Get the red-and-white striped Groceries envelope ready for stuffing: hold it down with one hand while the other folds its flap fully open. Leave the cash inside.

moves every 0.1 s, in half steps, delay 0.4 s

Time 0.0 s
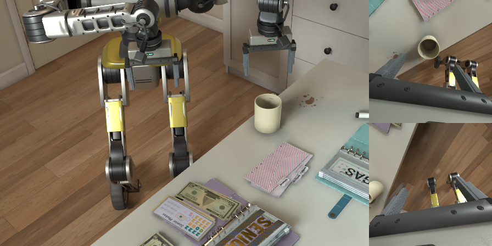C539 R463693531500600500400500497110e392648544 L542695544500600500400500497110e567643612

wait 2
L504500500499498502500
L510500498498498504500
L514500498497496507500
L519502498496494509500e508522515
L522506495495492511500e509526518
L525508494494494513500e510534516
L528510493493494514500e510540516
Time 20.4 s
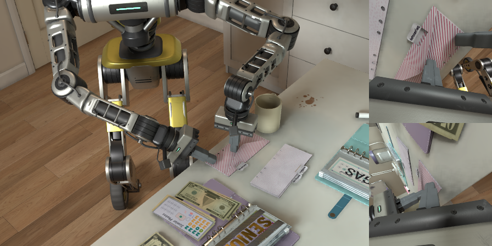C539 R502742507584555495445584503000e398704552 L516743518495600502408495540000e557684578

L507490495490500475500
L509488495488500470500
R497516501 L510488494486500469500
L512490493486500469500
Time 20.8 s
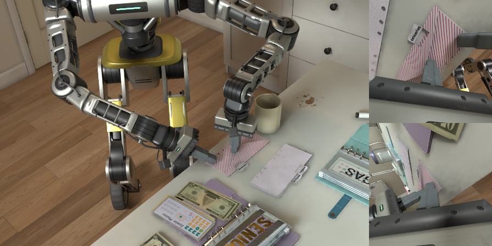C539 R502742507584555495446584503000e398704552 L517743517501600499408501540000e557684577

L514488489486500469500
L520490485487500472500
L525490481488500474500
L532492475491500478500
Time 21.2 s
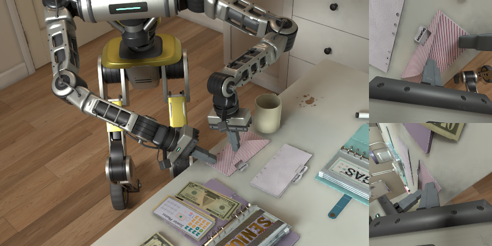C539 R502742507584554495446584503000e398704552 L518741516520597491411523539000e555683575

L538498472493500483500
L535506473495500491500
L532512475
L526514477
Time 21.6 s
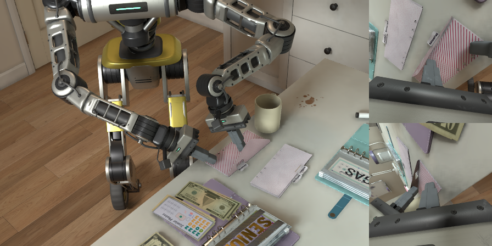C539 R502742507584554495446584503000e398704552 L524738512542589481419546535000e553683572

L523514480
L514512485
L509512491
L504510495
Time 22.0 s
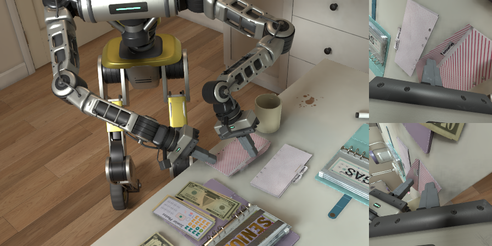C539 R502742507584554495446584503000e398704552 L531740507546587479421550534000e553683572

hold
L501504498
hold
hold
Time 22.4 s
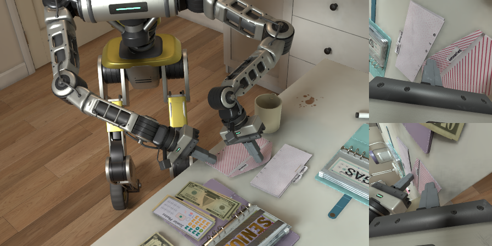C539 R502742507584554495446584503000e398704552 L534742505546587479421550534000e553683572

R491500500 L489492508505504504500
R484484501 L476484517510510511500e510484507
R473464500 L464484529514514518500e513484511
R462452500 L458490537516518523500e515490516
R451456501 L454496540516520523500
R444462502 L453500542517518524500
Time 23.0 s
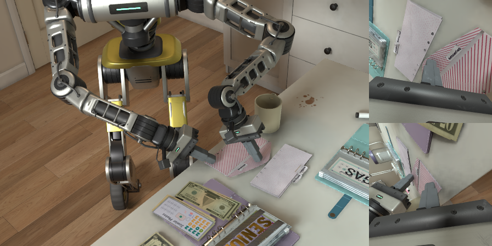C539 R500741507583556495445583504000e396703551 L531741506541589481420546539000e553682572

R442468501 L453502542517518524500
R442472501 L453504542517520524500
R445474500 L456508541516518523500
R451476501 L460512536513516519500
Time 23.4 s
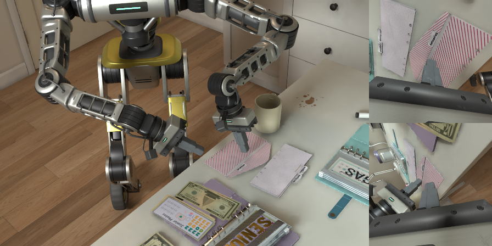C539 R492732507583556495444583503000e387700549 L522739514525596486420529553000e556681575

R462482502 L468510529511512514500
R473488500e475490501 L476506522508508511500
R487494500 L485512513
L496520505
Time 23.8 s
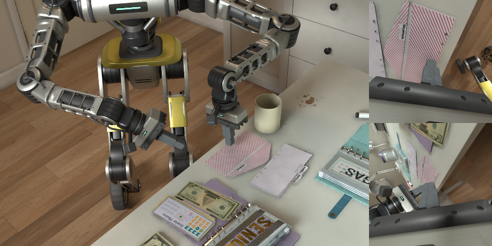C539 R478725507583556495444583503000e372698549 L511741524505600497426506567000e558682578

L501518498
L504510497
L508504493
L515502487500498500500
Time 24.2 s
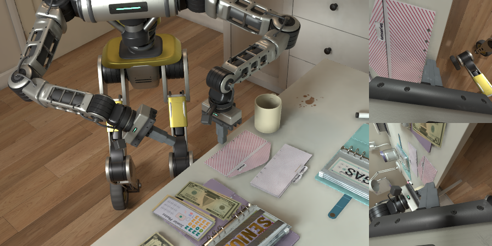C539 R474723508583556495444583503000e368696549 L508744527501600500429500570000e558683579

L526502479
L532502475500498500500
L530502474
L526502477
